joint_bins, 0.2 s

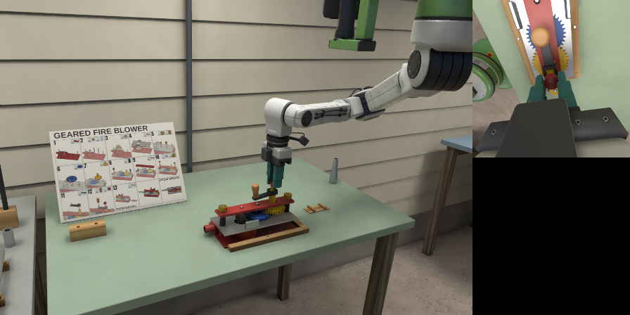R joints 28 66 -108 131 61 -93 16, 645 219 157, 0 0 -100, 100 0 0, 23. Torso joints 563. Base. Camera -240 815 609, 84 -43 -33, -45 -89 4

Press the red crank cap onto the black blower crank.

126 128 129 127 128 128 129 33 128 128 128 128
